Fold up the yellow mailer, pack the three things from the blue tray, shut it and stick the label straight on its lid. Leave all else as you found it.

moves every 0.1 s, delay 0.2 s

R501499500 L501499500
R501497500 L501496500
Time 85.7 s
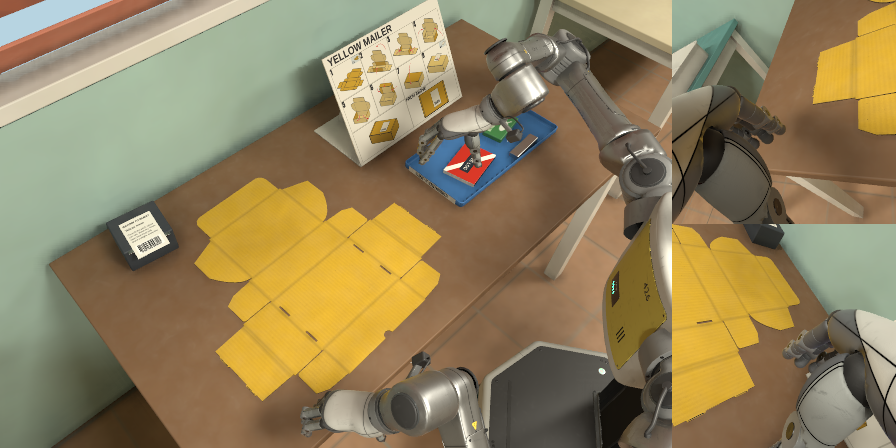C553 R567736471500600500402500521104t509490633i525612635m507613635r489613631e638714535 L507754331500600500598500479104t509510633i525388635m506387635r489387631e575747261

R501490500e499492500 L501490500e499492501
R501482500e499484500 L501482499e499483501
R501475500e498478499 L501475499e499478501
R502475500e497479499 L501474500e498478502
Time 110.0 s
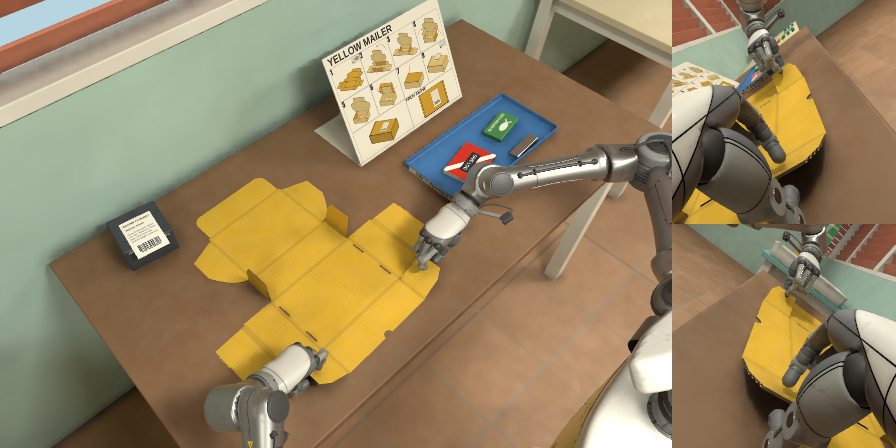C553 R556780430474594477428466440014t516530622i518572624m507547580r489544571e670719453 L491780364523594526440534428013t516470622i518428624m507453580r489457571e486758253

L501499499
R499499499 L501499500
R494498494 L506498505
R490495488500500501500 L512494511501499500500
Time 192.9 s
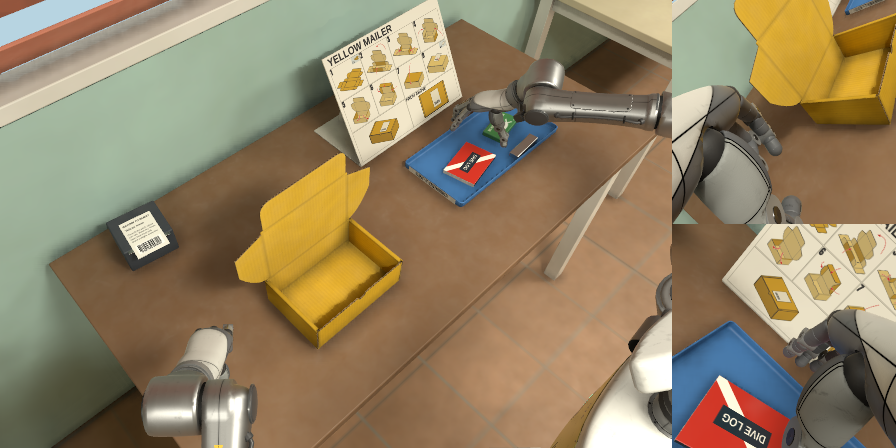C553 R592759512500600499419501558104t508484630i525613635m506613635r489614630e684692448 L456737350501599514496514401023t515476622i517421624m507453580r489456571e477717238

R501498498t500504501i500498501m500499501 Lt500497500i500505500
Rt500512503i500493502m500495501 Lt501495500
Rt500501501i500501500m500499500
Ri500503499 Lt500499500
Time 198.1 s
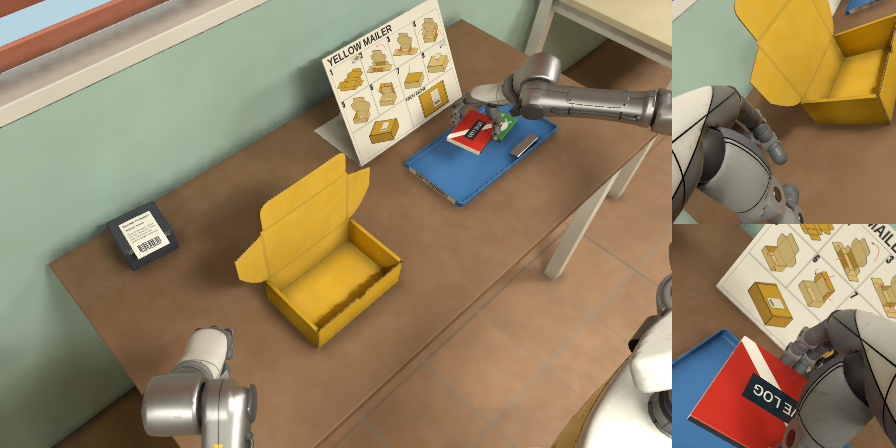C553 R585747513500600500419500558084t510499634i525599635m506600635r489600631e677690450 L456737350500599514496514401010t517468622i518430624m507453580r489457571e477717238

R449473505t500531500r500496500e448496510
R450473505501502500500t500531500
R449472505t500531500
R449474505501502500500t500531500r500495500
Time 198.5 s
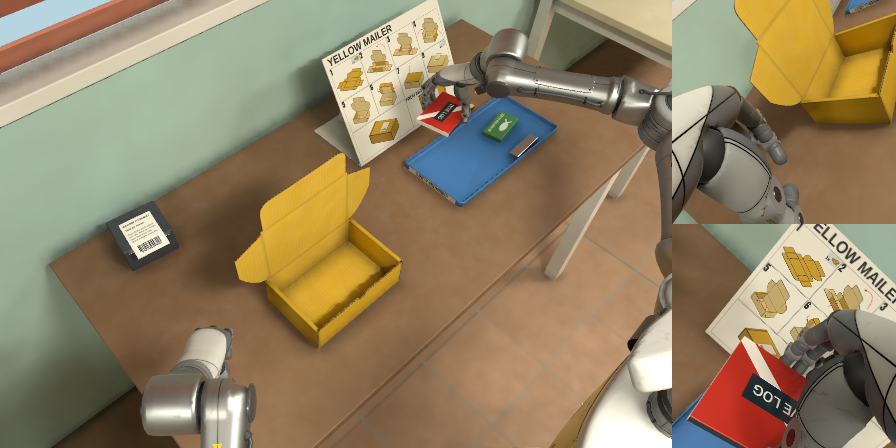C553 R564735516500600499420501560084t510499634i525599636m507599635r489600631e657688454 L455737350501599514496514401010t517468622i518430624m507453580r489457571e477717239

R449474505t500531500
R450473503501502500500t500531500
R451472497t500532500
R457473488502502500500t500532500e449489485
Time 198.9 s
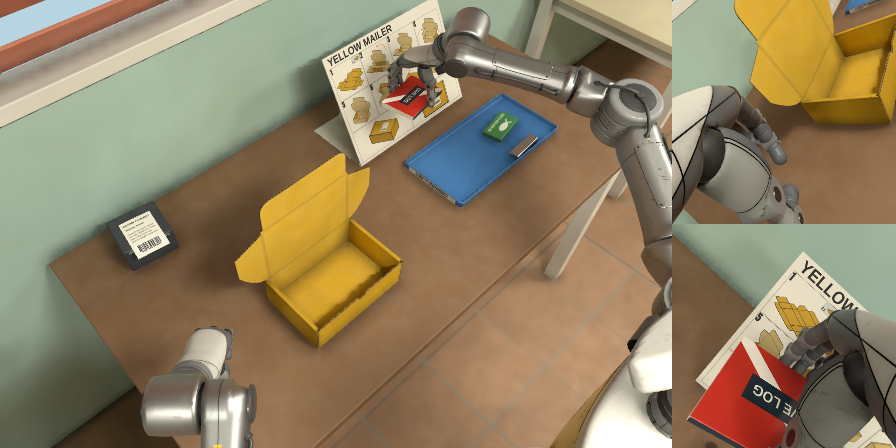C553 R542725519500600499422501562084t510498634i525598636m507599635r489599631e631686453 L455737350501599514496514401010t517468622i518430624m507453580r489457571e477717238

R475479470502502501500t500532500e487487495
R496486454501502501500t500532500e524488503
R515493448501502500500t500531499e542491506
R523497447500502500500t500531499e542492505
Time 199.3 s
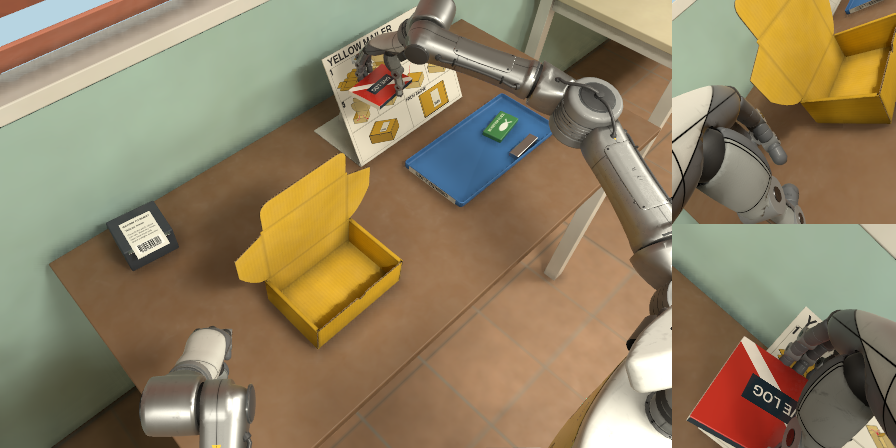C553 R527715510500600500423500564084t510498634i525599636m507599635r489599631e626681451 L455737350501599514496514401010t517468622i518430624m507453580r489457571e477717238

R524500447t500531499e539494503
R523501446498501500500t500531500r501495500e534495501
R524500446498501500500t500531500e530494499
R524500446499501500500t500531500
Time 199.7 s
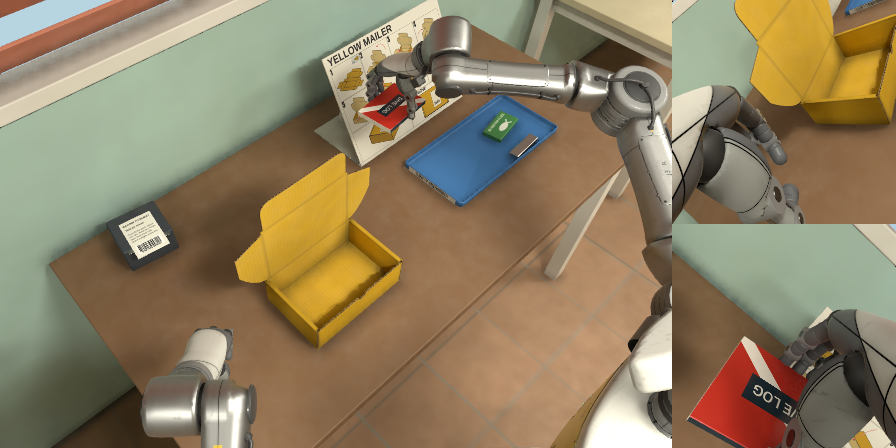C553 R534714491500600501425499566084t510498634i525598636m507599635r489599631e640678452 L455737350501599514496514401010t517468622i518430624m507453580r489457571e477717238

R522501445499502499500t500531500
R516504445t500532500
R504509446498501499500t500532500
R492514448498501499500t500532500e482500501
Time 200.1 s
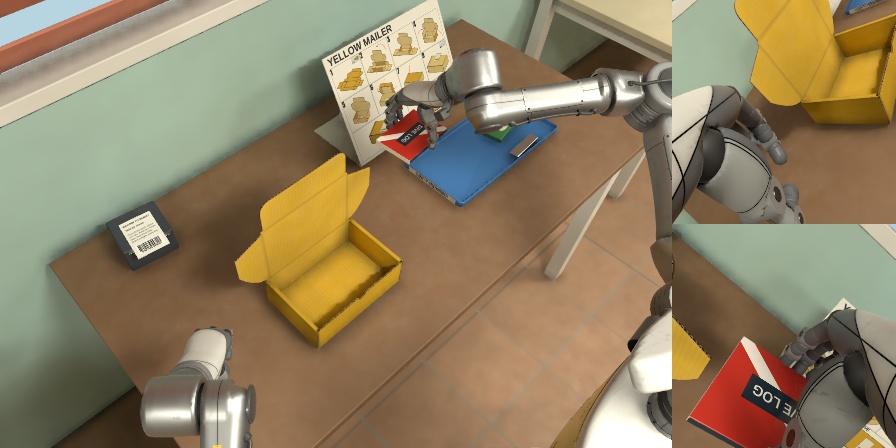C553 R544715465499600502427498568084t510498634i525598636m507599635r489599631e653675451 L455737350501599514496514401010t517468622i518430624m507453580r489457571e477717238

R478520454499502499500t500532500e466501501
R468523460t500532500
R462525464499501500500t500532500
R461524467499501500500t500531500
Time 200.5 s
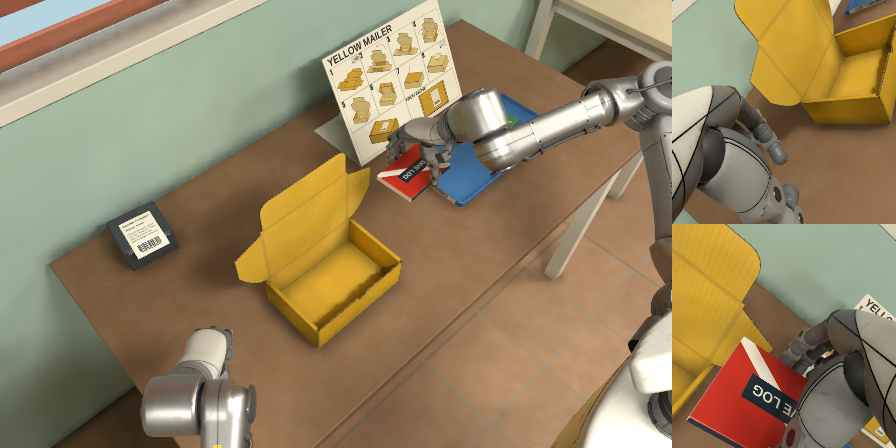C553 R539722445500600501429499570084t510498634i525598636m507599635r489599631e642676451 L455737350501599514496514401010t517468622i518430624m507453580r489457571e477717239

R462524468t500531500
R462524468500501500500t500531500e448512491
R461525468500502501500t500532500e447513487
R461525469t500531500r500495500e450515485
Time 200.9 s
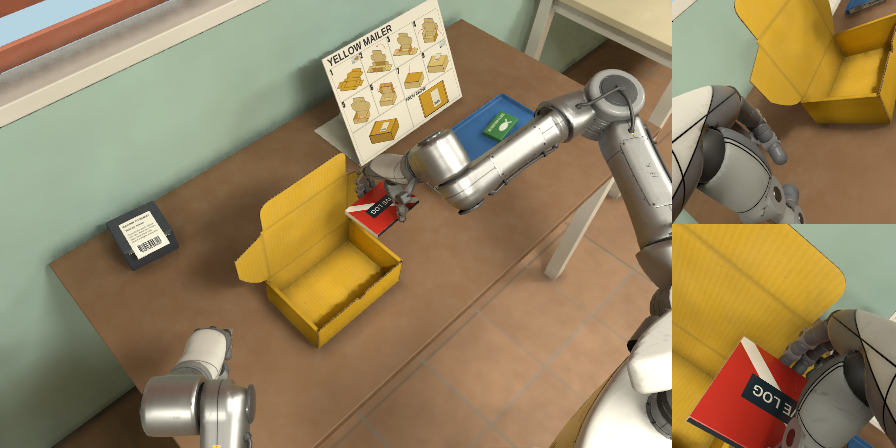C553 R524731433501600500430501571084t510498634i525598636m507599635r489599631e625680450 L455737350501599514496514401010t517468622i518430624m507453580r489457571e477717239

R464528472500501501500t500531500e454519484
R470531476t500531500
R482538485500501501500t500531500
R493539493t500531500
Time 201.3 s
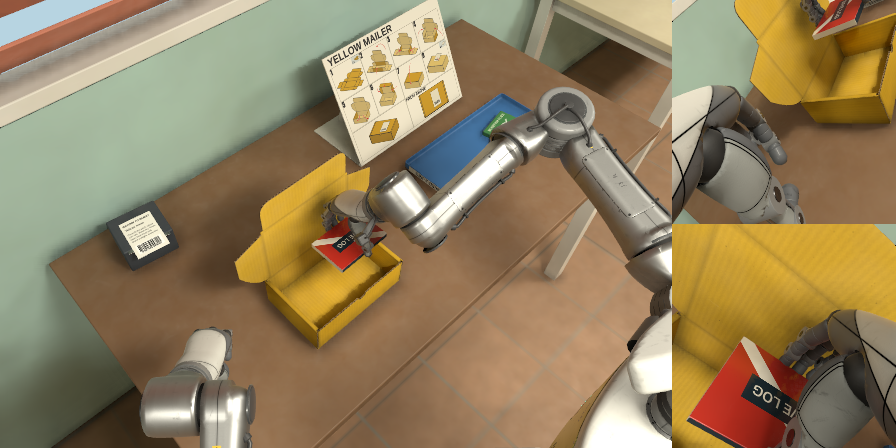C553 R505744419501600500431501573084t510498634i525598636m507599635r489599631e601687443 L455737350501599514496514401010t517468622i518430624m507453580r489457571e477717238

R500525499t500531500
Rt500531500
R502499500t500531500
Rt500531500
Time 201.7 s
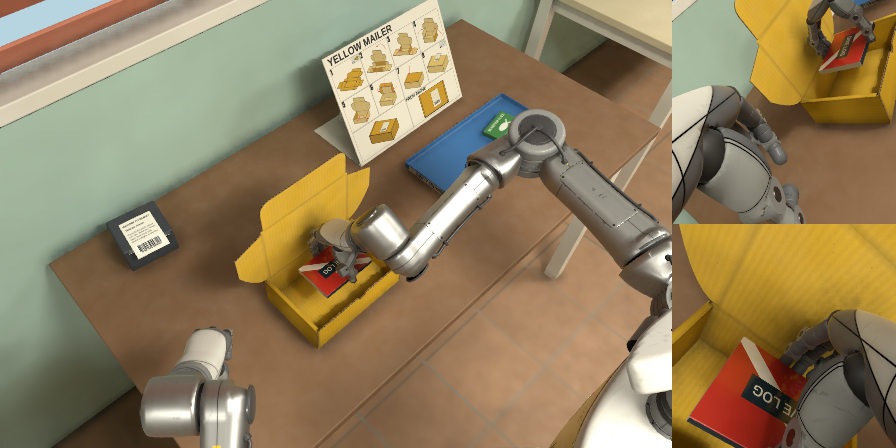C553 R501757416500600500432500573084t510498634i525598636m507599635r489599631e597695442 L455737350501599514496514401010t517468622i518430624m507453580r489457571e477717238

Rt500531500
Rt500531500
R502498501t500531500
R502498502t500531500
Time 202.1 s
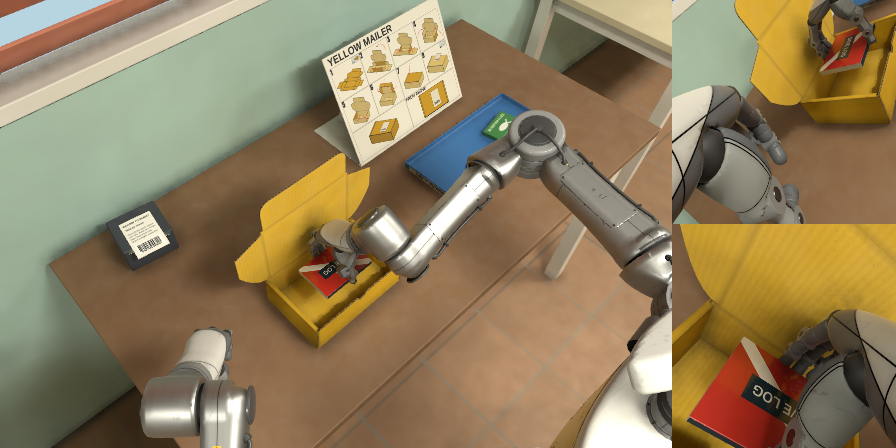C553 R501757416500600500432500573084t510498634i525598636m507599635r489599631e597695442 L455737350501599514496514401010t517468622i518430624m507453580r489457571e477717238

R502498501t500531500
Rt500531500
Rt500531500
Rt500531500
R502509500t500531500
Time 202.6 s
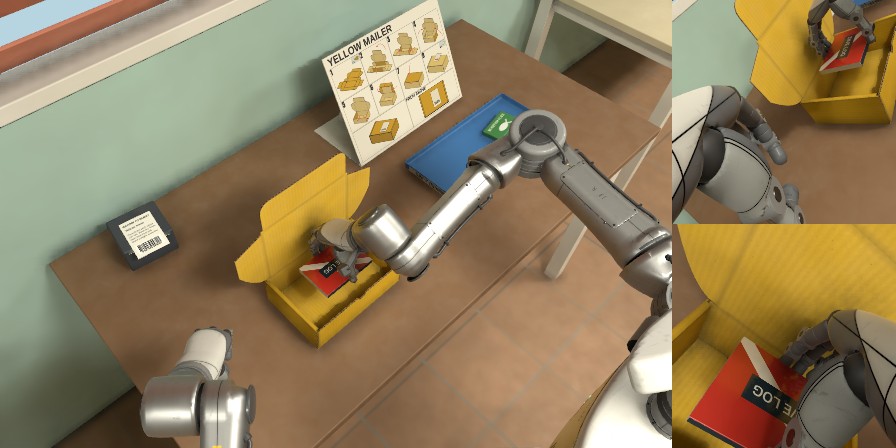C553 R502756416500600500432500573084t510498634i525598636m507599635r489599631e598695442 L455737350501599514496514401010t517468622i518430624m507453580r489457571e477717238

R502524500t500531500e496515499
R501535500t500531500e496519499
R501538500t500531500
R502534500t500531500i499482500
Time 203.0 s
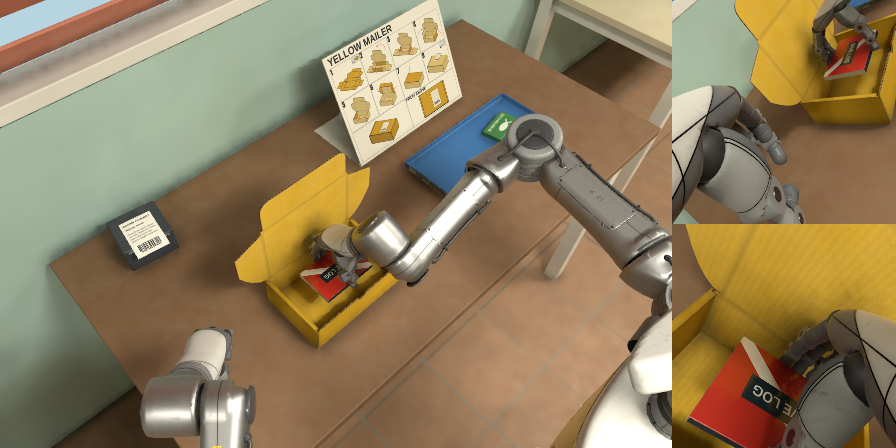C553 R502765416500600500432500573084t510498634i525598636m507599635r489599631e597700442 L455737350501599514496514401010t517468622i518430624m507453580r489457571e477717239

R502526500t500531500
R502519500t500531500
R501514500t500531500
R501508500t500531500
